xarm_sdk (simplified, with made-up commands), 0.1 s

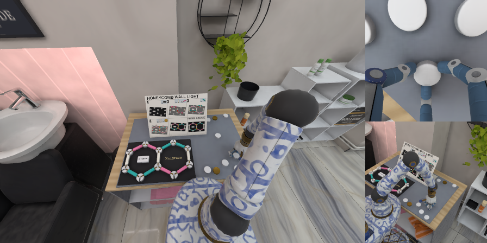R 368 -229 23, 1 0 -100, 86 51 0, 36, tips 0 -25 146, 24 14 146, -22 13 146. Base. Head -4 47. Camera 19 145 748, 68 -5 -73, -7 -100 0
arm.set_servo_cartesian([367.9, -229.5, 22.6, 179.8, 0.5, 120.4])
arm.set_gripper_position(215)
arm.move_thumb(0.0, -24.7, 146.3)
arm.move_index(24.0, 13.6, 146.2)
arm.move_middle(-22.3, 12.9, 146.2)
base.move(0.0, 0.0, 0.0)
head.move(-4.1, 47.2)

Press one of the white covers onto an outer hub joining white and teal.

arm.set_servo_cartesian([368.0, -228.5, 32.4, 179.8, 0.5, 120.4])
arm.set_gripper_position(123)
arm.move_thumb(0.0, -2.6, 136.3)
arm.move_index(-3.0, -1.4, 131.2)
arm.move_middle(4.7, -2.1, 131.2)
base.move(0.0, 0.1, 0.0)
head.move(-4.2, 47.1)
